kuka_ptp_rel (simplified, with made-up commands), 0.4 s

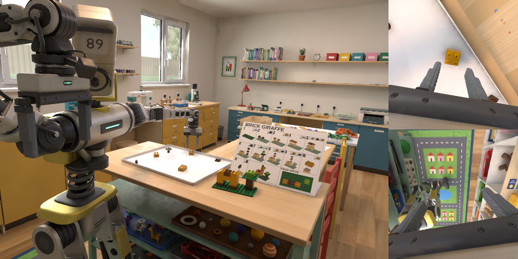R joints 18 134 4 107 139 -99 15, 279 -373 383, 0 0 -100, 0 -100 0, 110. L joints 118 105 -115 43 -96 87 53, 132 771 64, 0 -1 -100, 92 39 0, 48. Torso joints 454. Base. Camera 657 -727 514, -32 92 -21, 94 33 4

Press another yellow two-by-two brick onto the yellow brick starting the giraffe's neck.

R: PTP_REL {A1 -0.08, A2 0.10, A3 0.13, A4 -0.17, A5 0.10, A6 -0.11, A7 -0.04}
L: PTP_REL {A1 -0.73, A2 -1.27, A3 -3.46, A4 -3.84, A5 3.72, A6 -2.40, A7 -0.64}
SET_torso({t1 -1.0})
